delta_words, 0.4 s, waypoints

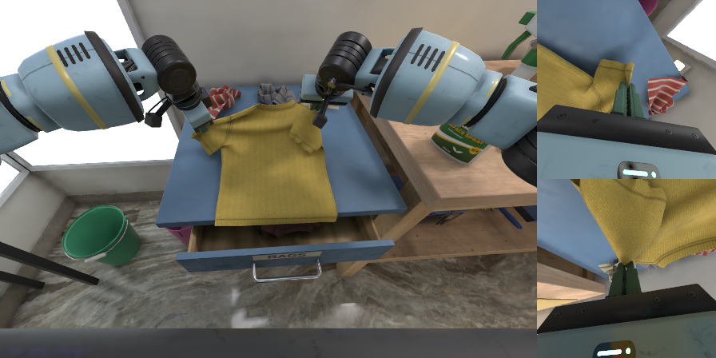R 130 329 515, -2 79 61, -100 -6 4, 3. L -179 357 460, -3 92 39, -56 -34 76, 3. Base. Head 0 52. Camera 567, 0 79 62, 100 0 0

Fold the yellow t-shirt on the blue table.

R left 2 down 40 away 36 tipaway 3 ccw 1 tipright 2 open 2 L left 2 down 31 away 31 tipaway 2 close 3 B500500500 E500498
